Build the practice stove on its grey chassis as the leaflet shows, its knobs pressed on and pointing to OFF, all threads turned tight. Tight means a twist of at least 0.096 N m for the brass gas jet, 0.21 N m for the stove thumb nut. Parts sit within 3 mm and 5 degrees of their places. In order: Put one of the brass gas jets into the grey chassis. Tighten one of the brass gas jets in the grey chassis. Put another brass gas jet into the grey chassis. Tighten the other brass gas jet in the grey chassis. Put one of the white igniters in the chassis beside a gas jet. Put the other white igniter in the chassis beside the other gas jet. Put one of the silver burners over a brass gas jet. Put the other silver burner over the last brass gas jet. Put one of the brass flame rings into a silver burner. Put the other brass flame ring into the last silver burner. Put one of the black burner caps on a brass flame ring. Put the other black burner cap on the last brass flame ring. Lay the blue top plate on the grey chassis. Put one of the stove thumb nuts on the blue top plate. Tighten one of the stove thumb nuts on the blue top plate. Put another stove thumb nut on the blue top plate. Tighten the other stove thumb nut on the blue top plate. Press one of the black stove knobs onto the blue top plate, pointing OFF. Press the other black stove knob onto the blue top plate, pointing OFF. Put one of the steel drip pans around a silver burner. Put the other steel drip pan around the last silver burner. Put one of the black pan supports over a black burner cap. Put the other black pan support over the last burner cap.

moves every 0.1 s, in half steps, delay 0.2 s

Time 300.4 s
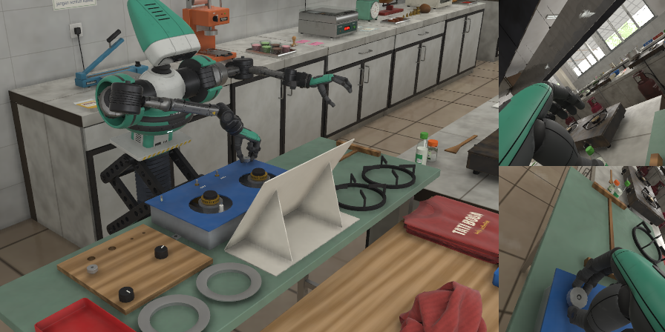C524 R497699716500600501585499553020t515528624i523564625m506562625r490543556l478542551e406629666 L590667793568571483431571517073t515497625i521409626m504409625r488409622l473409608e492657876

R497498503498562501500e517432554
R497500503498564501500e515476524
R498500501499564498500e516512500
R498498501498574501500
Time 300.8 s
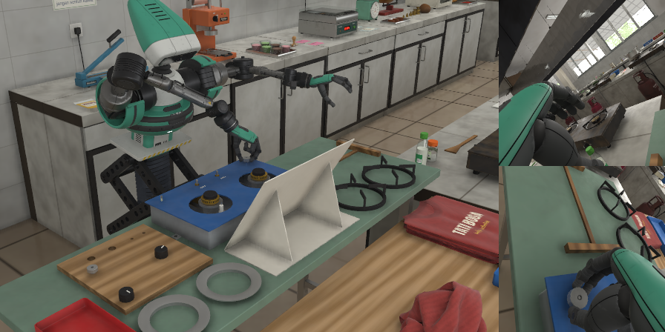C524 R497700716500600501599500516020t514528624i523564625m506563625r490543556l478542551e408611677 L590667793568571483431571517073t515497625i521409626m504409625r488409622l473409608e492657876

R498498501498592501500t505514497m499493498r500501500
R500498503498604501500
R500498503497606500500e575524539
R500500503497608503500e577544529
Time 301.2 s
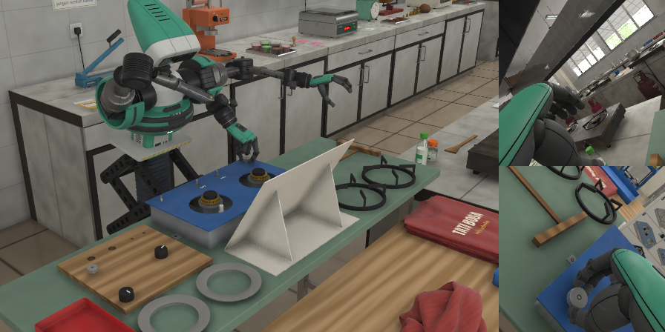C524 R497700716500600502588501453020t515528624i523564625m506562625r490543556l478542551e414611680 L590667793568571483431571517073t515497625i521409626m504409625r488409622l473409608e492658876

R500500503498608501500
R500500503498608501500
R500500503498608501500
R503500503500608503500e557560533
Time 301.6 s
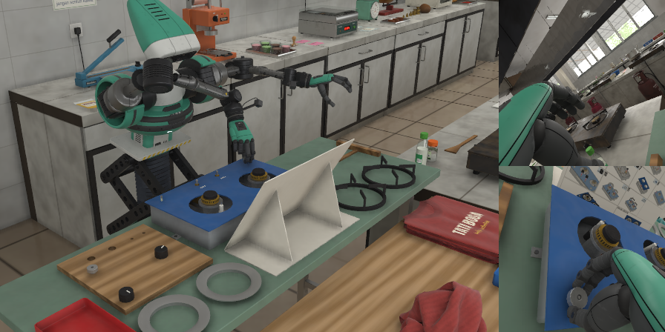C524 R497700716501600501530501405020t515528624i523564625m505562625r490543556l478542551e428617687 L590667793568571483431571517073t515497625i521409626m504409625r488409622l473409608e492657876

R503500503500606503500e550598510
R501500502500596503500e542606504
R500500500500578503500t503513496i499490497
R500500500498548501500e512516514
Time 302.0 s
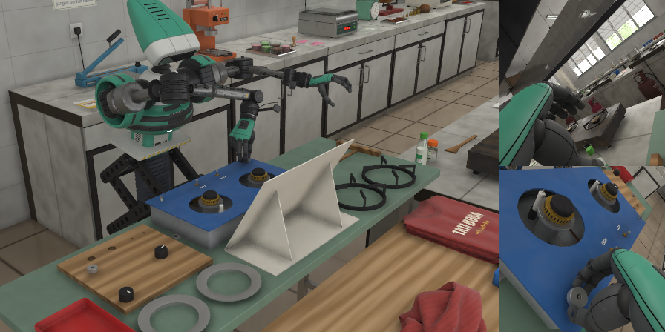C524 R497699717501600501463501407020t515529624i523565625m505563626r490543556l478542551e440630694 L590667793569571483431571517073t515497625i521409626m504409625r488409622l473409608e492657877

R500500500498520501500
hold
hold
R500500500500500500500
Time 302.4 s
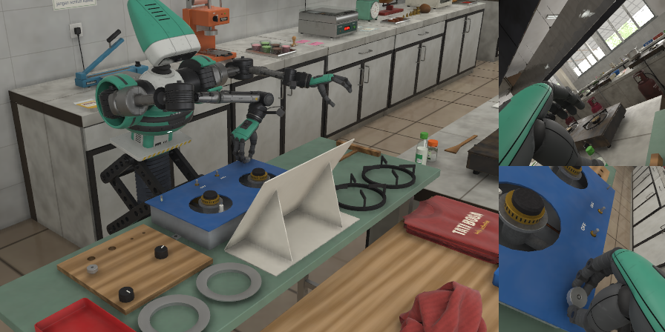C524 R497700717500600500431500428020t515528624i524564625m506562625r490543556l478542551e443637695 L590667793568571483431571517073t515497625i521409626m504409625r488409622l473409608e492657876

hold
Rt502510498i499494499m500496499
Rt500503500i500498500m500499500
Rt500499500i500501500m500501500
Rt500499500i500501500m500501500
Rt500498500i500502500m500502500
Rt500498500i500502500m500503500
Rt500494500i500506500m500509500r500499502l500499501
Ri500506500r500498504l501498503
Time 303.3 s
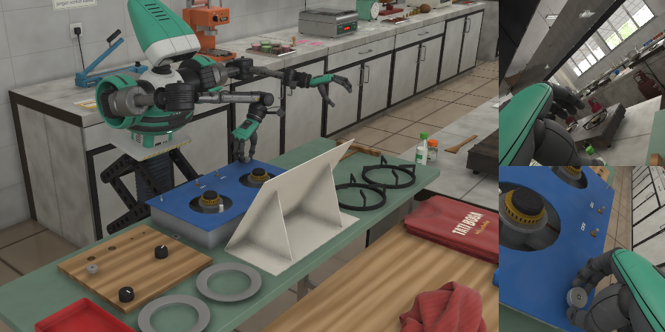C524 R497700717500600500431500428025t515526625i524567626m506565626r490543556l478542551e443637696 L590667793568571483431571517073t515497625i521409626m504409625r488409622l473409608e492657876

Rr500497505l501498506
Rm501502500r500499506l500500504
Rr500499504l500500502
Rr500500504l500500502
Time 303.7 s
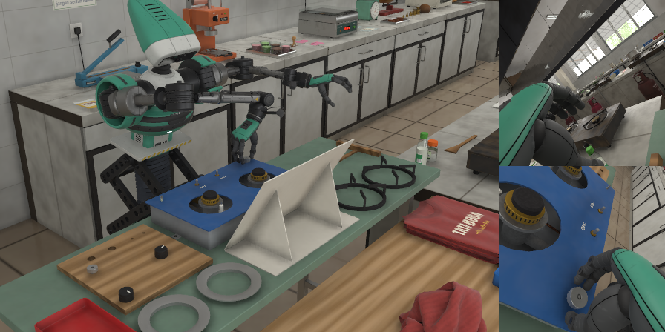C524 R497700717500600500431500428037t515520625i524573626m506573626r490540561l479540555e443637696 L590667793568571483431571517073t515497625i521409626m504409625r488409622l473409608e492657876

Rr500500502
Rr500500502l500500502
R500498500500494500500
R500500500500474500500e493502488
R500500500500448500500l501499501e486502478
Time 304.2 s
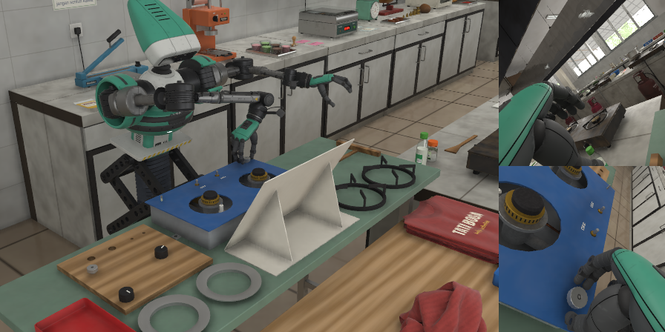C524 R497700717500600500431500428038t515520625i524573626m507573626r490540565l478540558e443637696 L590667793568571483431571517073t515497625i521409626m504409625r488409622l473409608e492657876

R500500500502422499500
R500498500502404499500
R498498501499394498500e457466455
R498498501499392498500
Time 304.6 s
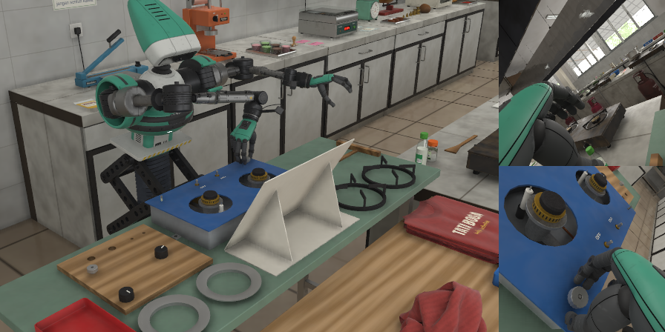C524 R497700717500600501459501409038t515520625i524573626m507573626r490540566l479539559e441637692 L590667793568571483431571517073t515497625i521409626m504409625r488409622l473409608e492657876

R499498498500394500500e440476444
R499498498500394500500
R500500500500394500500e426492440
R498500501502392499500
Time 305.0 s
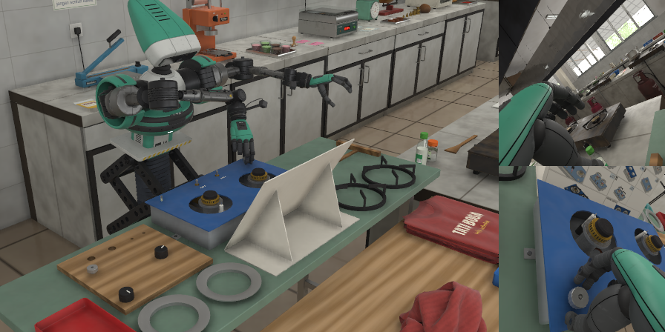C524 R497700717500600501534501406038t515520625i524573626m507574626r490540566l479539559e430631681 L590667793568571483431571517073t515497625i521409626m504409625r488409622l473409608e492658876

R499498498502392499500e415510443
R499500498502394499500
R499500498502400499500
R499502498502406499500
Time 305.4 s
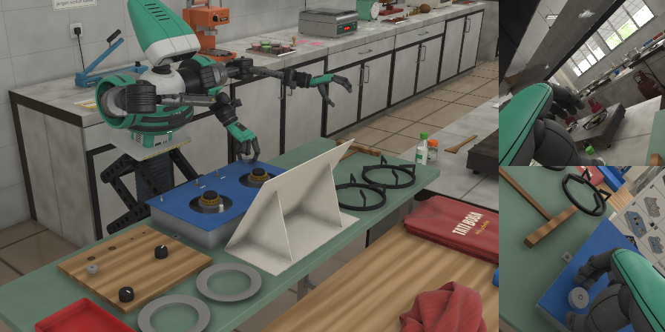C524 R497700717499600500591501458038t515520625i524573626m507573626r490540566l479539559e414631669 L590667793568571483431571517073t515497625i521409626m504409625r488409622l473409608e492657876

R503500497502412499500
R503500497502416499500
R503498497502416499500e502558490
R502500499501410502500e520586496
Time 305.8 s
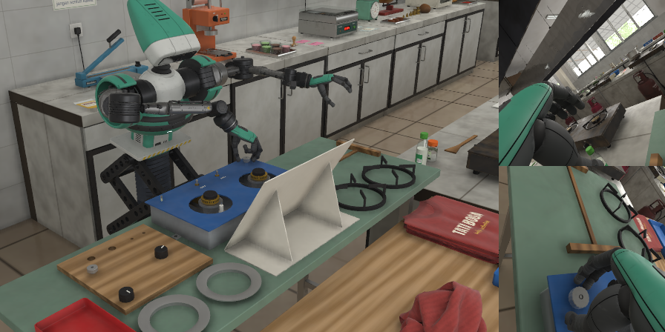C524 R497700717500600499597500526038t515520625i524573626m507573626r490540566l479539559e405637663 L590667793568571483431571517073t515497625i521409626m504409625r488409622l473409608e492657877

R499502498501404502500
R500502500502398499500
R500500500502394499500
R500500503500392500500
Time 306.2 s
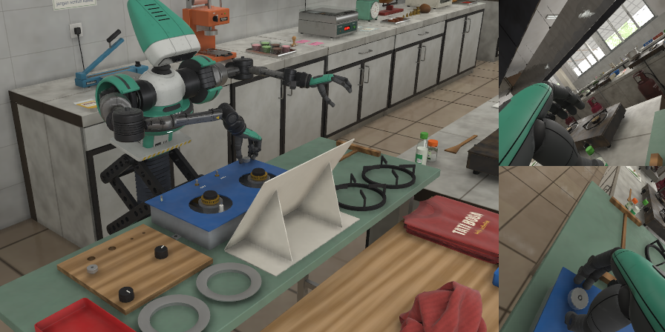C524 R497700716499600500562500579038t515520625i524573626m507574626r490540566l479539559e408651662 L590667793568571483431571517073t515497625i521409626m504409625r488409622l473409608e492658876

R501500502499392498500e587504557
R500500500499390498500e585484564
R500500500499392498500
R500500500497392500500e574482576
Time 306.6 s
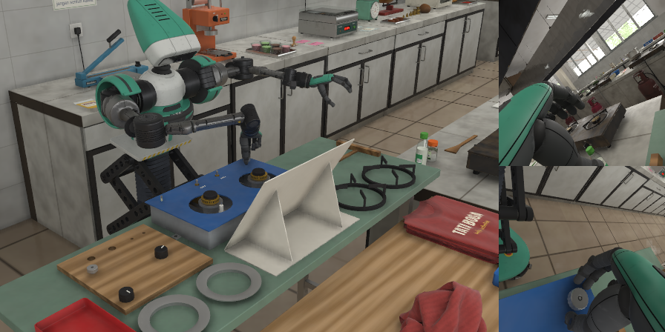C524 R497700717500600501489499599038t515520625i524573626m507574626r490540566l479539559e424657671 L590667793568571483431571517073t515497625i521409626m504409625r488409622l473409608e492657876

R500500500497392500500e564468577
R500498500496392498500e552450571
R500498500496394498500e540438566
R500498497496410498500e525440552
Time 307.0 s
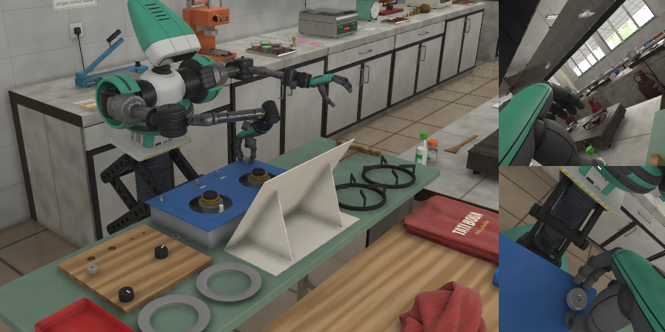C524 R497700717500600502422499563038t515520625i524573626m507574626r490540566l479539559e439652686 L590667793568571483431571517073t515497625i521409626m504409625r488409622l473409608e492657876

R500498494497434500500e514456535
R499500496497464500500
hold
hold
